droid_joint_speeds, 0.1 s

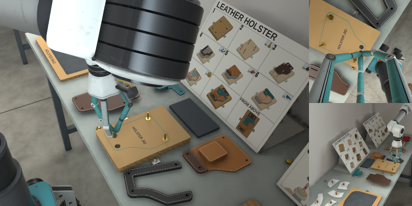R joints 90 54 -121 125 -114 62 80, 337 -177 81, 7 3 -100, -100 4 -7, 1, tips 0 -5 200, 8 5 200, -6 4 200. Torso joints 407. Base. Camera 133 -782 704, 36 67 -64, 88 -47 0

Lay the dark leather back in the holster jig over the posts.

[0.01, 0.02, -0.01, 0.01, 0.00, -0.02, -0.12, 1.00, 0.000, 0.000, 0.000, 0.000, 0.000, 0.000, 0.000, 0.000, 0.000, 0.000, 0.000, 0.000, 0.00]
